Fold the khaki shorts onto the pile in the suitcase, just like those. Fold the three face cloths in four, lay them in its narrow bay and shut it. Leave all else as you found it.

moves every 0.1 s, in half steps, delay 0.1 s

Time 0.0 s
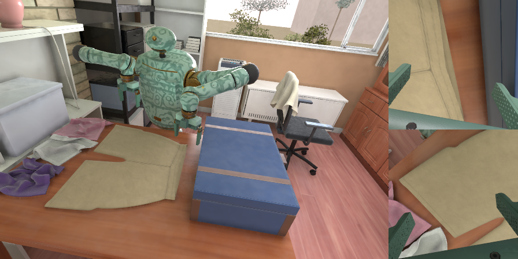C531 R421625506500600500587499450110e354570535 L503639450500600500586500450110e566562477

hold
R501496501 L500496500
R501488501e503484506 L501488501e493472507
R501478501e505468512 L501478501e487448509
R500468503e506458516 L501468504e484438509
R500460503e506452516 L500460503499500501500e485434511
R501454501499500501500e508448517 L501454501e487432512
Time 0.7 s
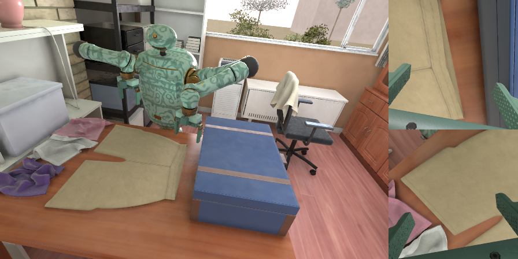C531 R421620506500600500587499450110e355562537 L503634450500600499586500450110e563549479

R501446501e509442519 L501446501e487430512
R501444501e509442519 L501444501e487432512
R501452501e508448517 L500450500e488440508
R501458501e507454513 L500458500e491448505
R500458500e507454513 L500458500e491450505
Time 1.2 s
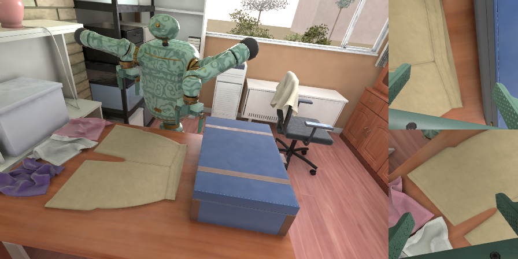C531 R422607506500600499587500450110e358547542 L504621450499600499586500450110e560533482

R500458500e507454513 L500458500e491450505
R499456501e507452513 L499456501e491450505
R500458500e507454513 L500458503e493452504
R500456500e505454512 L500458500e494452505
R501458501e507456510 L500458500e493454504
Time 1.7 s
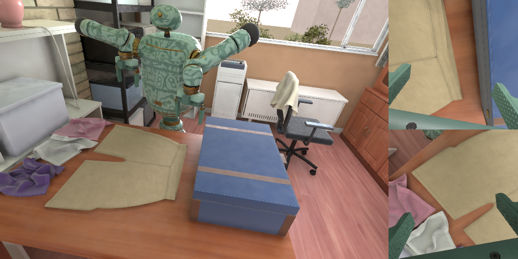C531 R421596506500600499587500450110e359537544 L503611450499600499586500450110e559522483

R501462501e505458509 L500460500e494456503
R500460500e505456509 L500458500e494454503
R500456500e505452512 L500456500e493452504
R501456501e504454510 L501458501e494454503
R501456501e505454509 L500456503e494454503
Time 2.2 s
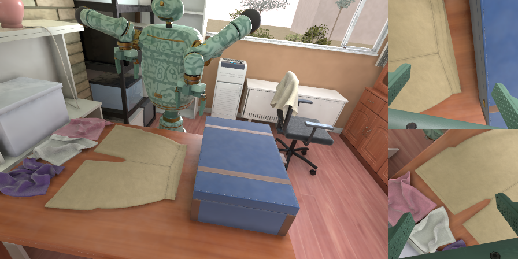C531 R421584506500600499587500450110e361523547 L503598450499600499586500450110e557507484

R500456500e505452509 L500456500e494452503
R500456500501500499500e505452509 L500456500e493452501
R500454500e505452509 L500454500e494452503
R500454500e505452509 L500454500e493452504
R499458501e504456507 L500458500e494454503
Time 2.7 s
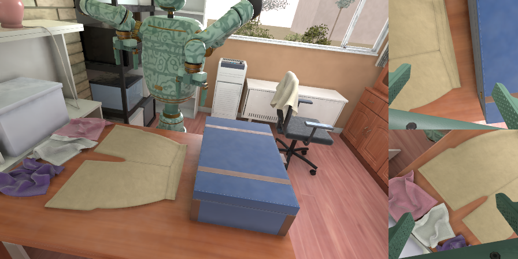C531 R421573506500600500587500450110e363510549 L503587450499600499586500450110e555494485

R499458501e503456506 L501460501e493456501
R500462500e503458506 L499462501501500499500e493456498
R500470500e503462503 L499470501e493460496
R500480500e501472501 L500480500e494472497
R500490500e501486501 L500490500e497486500
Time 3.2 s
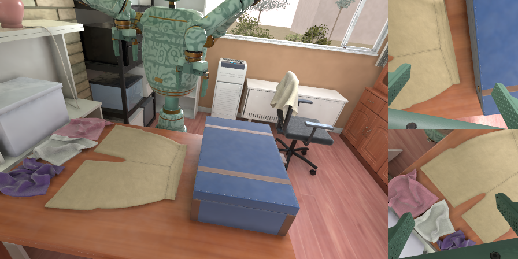C531 R421563506500600500587500450110e364500550 L503578450500600500586500450110e553484485

hold
hold
hold
hold
B499501501
B497505504
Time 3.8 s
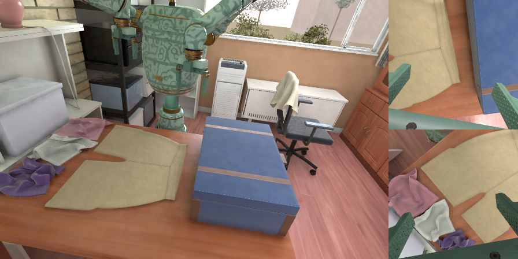C531 R421563506500600500587500450110e364500550 L503577450500600500586500450110e553484485

B495509508
B492514511
B490518515
B487522518
B485525521
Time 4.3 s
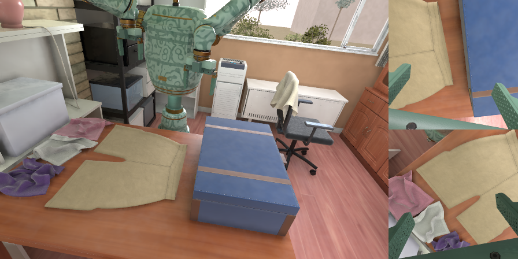C531 R432563504500600500589499454110e374500545 L516577451500600500588500453110e566484489

B483528524
B481531527
B479534528
B478536530
B477537532
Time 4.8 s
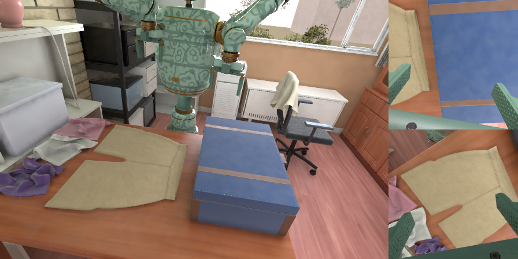C531 R454563501500600500592499461110e392500539 L543577456500600500592500461110e588484497

B476538533
L501498501 B476539533
B477539533
B477539532
B477537531
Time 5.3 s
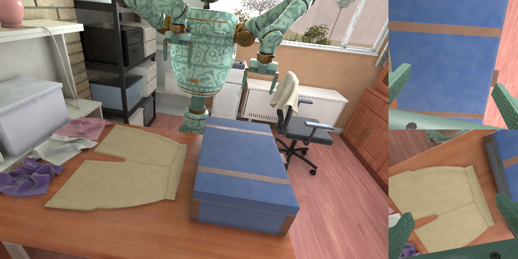C531 R491563501500600500596500474110e427500529 L585577468500600500596500473110e627484516

B478536530
B479534529
B481532527
B483528524
B485525522
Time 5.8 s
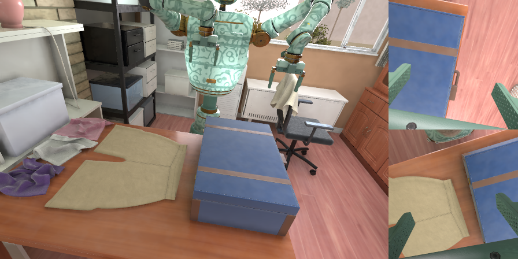C531 R520563505500600500599500484110e453500526 L617577481500600500599500484110e653484533

B487522519
B489519516
B491515512
B494510508
B497506504
